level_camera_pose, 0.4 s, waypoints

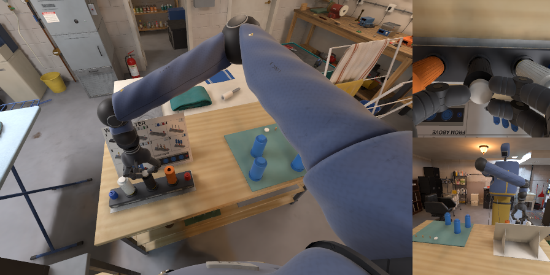R -280 701 408, 0 100 0, -97 0 -24, 20, tips 0 -24 159, 15 18 160, -15 19 160. Head -9 48. Camera 878, 0 74 67, 100 0 0
R430675352500600500403500476020t500500500i500500500m500500500 E500500

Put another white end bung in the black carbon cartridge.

R430677352500600501403500476005t500502499i500499499m500497499
